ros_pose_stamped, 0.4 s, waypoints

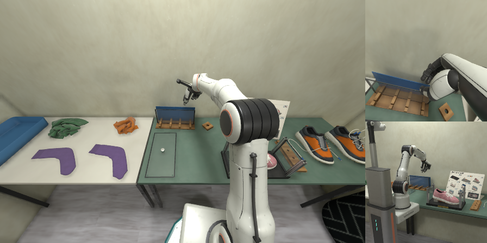R 791 271 253, 7 33 -94, 100 -5 6, 16, tips 21 48 176, 33 85 178, 9 85 178, -14 57 94, -31 55 85. Base. Camera 24 170 763, 72 12 -68, 16 -99 0
pose: {position: {x: 0.7912, y: 0.2711, z: 0.2533}, orientation: {x: -0.712, y: -0.681, z: -0.143, w: 0.095}}
gripper: {position: 0.0161}
thumb: {thumb_x: 0.0213, thumb_y: 0.0478, thumb_z: 0.1762}
index: {index_x: 0.0335, index_y: 0.0854, index_z: 0.1781}
middle: {middle_x: 0.0094, middle_y: 0.0850, middle_z: 0.1783}
ring: {ring_x: -0.0138, ring_y: 0.0571, ring_z: 0.0935}
little: {little_x: -0.0306, little_y: 0.0554, little_z: 0.0846}
base: {forward: 0.0000, left: 0.0000, turn_left: 0.000}

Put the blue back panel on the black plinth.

pose: {position: {x: 0.8257, y: 0.3507, z: 0.2331}, orientation: {x: -0.666, y: -0.724, z: -0.146, w: 0.102}}
gripper: {position: 0.0162}
thumb: {thumb_x: 0.0214, thumb_y: 0.0477, thumb_z: 0.1763}
index: {index_x: 0.0331, index_y: 0.0856, index_z: 0.1781}
middle: {middle_x: 0.0094, middle_y: 0.0849, middle_z: 0.1783}
ring: {ring_x: -0.0138, ring_y: 0.0570, ring_z: 0.0935}
little: {little_x: -0.0304, little_y: 0.0554, little_z: 0.0847}
base: {forward: 0.0000, left: 0.0001, turn_left: 0.000}
